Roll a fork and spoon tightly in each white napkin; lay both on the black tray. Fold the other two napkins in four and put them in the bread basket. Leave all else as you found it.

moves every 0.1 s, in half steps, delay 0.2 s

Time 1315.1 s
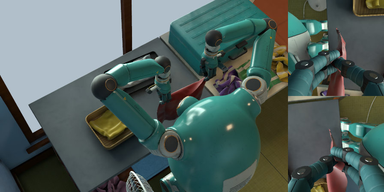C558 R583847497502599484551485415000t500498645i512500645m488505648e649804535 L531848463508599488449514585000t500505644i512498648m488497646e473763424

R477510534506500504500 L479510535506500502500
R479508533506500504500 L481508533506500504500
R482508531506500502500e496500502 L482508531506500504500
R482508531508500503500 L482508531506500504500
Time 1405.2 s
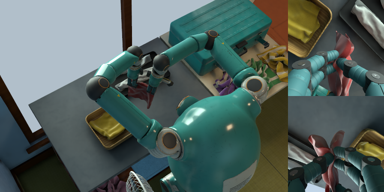C558 R519865489487599505466500406000t500488645i512504646m488503646e586819529 L497865495500600500534500594000t500509645i512496646m488496646e466780433

R466498499504476502500 L463498481504476500500
R466498499504476504500 L463498481504476500500
R466500499504476504500 L463502481504476500500
R464500497504476504500 L463500481504476502500
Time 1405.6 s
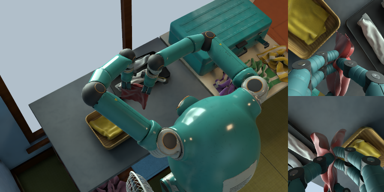C558 R512864488485599505483502401000t500488645i512503646m488503646e582818526 L490864492500600503517497599000t500509645i512496646m488496646e463778426

R462500499504476502500 L461498481504476502500
R462500499504476502500 L462498479504476500500
R460498499504476504500 L464498479504476500500
R460498499504476504500 L463500481504476500500
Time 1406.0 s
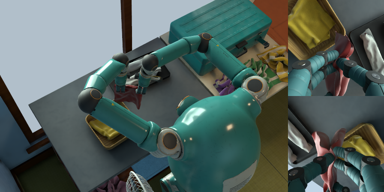C558 R504864488482598504501504400000t500489645i512503646m488503646e578818523 L481864488498600506499494600000t500509645i512496646m488496646e460779419

R462498501504476504500 L463500483504476500500
R464500501504478504500 L467500483502478500500
R478500502502486502500 L479500488502486500500
hold
